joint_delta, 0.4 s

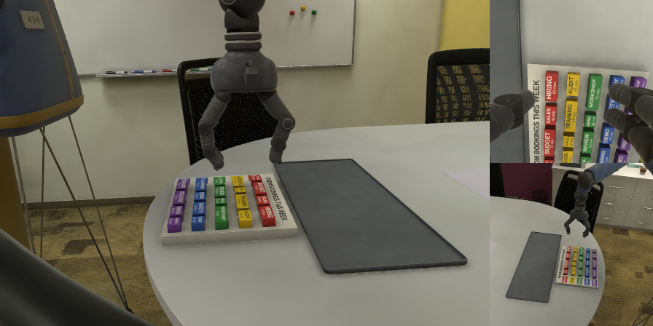R joints 120 55 -128 116 -71 10 -39, 668 -379 162, 0 1 -100, -99 -11 0, 80, tips 0 -52 177, 15 50 178, -15 50 178. Torso joints 638. Base. Camera 691 -1073 359, -4 96 -29, 100 3 -3

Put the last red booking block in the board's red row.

R553556479474453520414500t500500500i500500500m500500500 B500500500
